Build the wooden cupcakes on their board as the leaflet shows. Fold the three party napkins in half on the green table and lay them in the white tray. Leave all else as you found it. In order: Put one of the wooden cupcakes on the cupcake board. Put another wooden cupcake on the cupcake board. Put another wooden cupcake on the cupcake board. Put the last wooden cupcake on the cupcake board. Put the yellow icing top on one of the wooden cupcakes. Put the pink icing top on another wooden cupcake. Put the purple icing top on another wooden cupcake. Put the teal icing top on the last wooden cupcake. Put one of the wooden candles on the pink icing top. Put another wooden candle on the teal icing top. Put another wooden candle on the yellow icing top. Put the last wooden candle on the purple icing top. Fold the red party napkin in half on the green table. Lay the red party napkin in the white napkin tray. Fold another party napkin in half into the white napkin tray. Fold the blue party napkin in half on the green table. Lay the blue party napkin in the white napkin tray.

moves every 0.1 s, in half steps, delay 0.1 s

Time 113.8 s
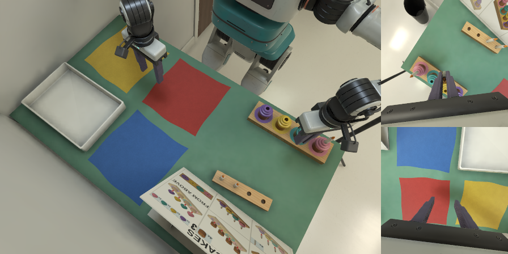C568 R472675366500600500423500564064e445614436 L590675309500600499402500482011e659623336

L539508540
L530510532
L524512524
L515512513
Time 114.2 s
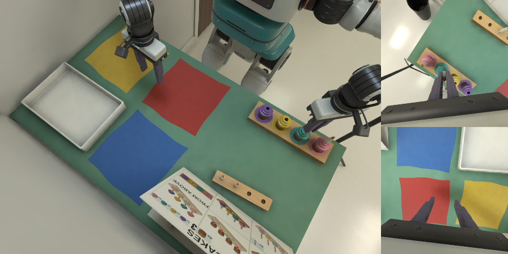C568 R472675366500600500423500564064e445614436 L598676317500600500402500482011e668622346

L508510507
hold
L501502502
hold
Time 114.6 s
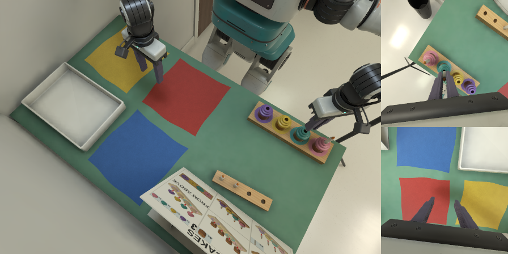C568 R472675366500600500423500564064e445614436 L601679320500600500402500482011e670621349

hold
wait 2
L500504500
L502508499
L502510499
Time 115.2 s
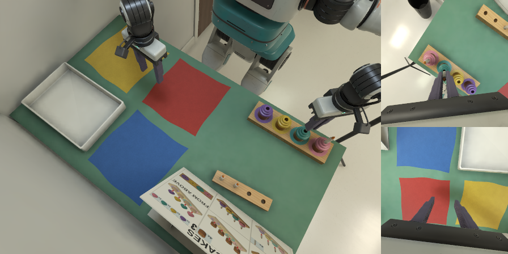C568 R472675366500600500423499564064e445614436 L601679320500600500402500482011e670621349

L500508500
L500508500
L500508500
L500508500
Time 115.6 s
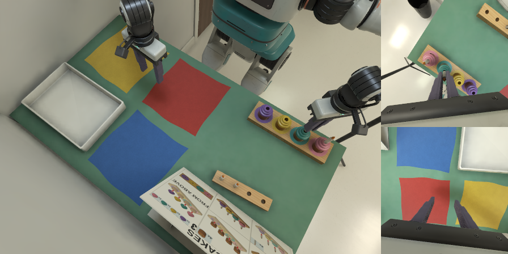C568 R472675366500600500423499564064e445614436 L601681320500600500402500482011e670621349

L500508500
L500508500
L500508500
L500510500
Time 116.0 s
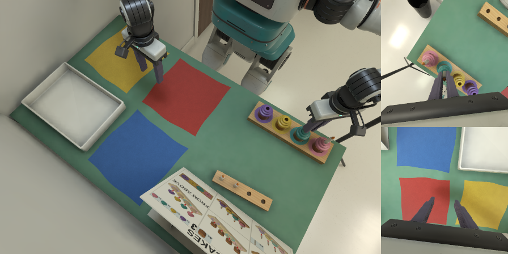C568 R472675366500600500423500564064e445614436 L601682320500600500402500482011e670621349

L500512500
L500512500
L500512500
L500512500
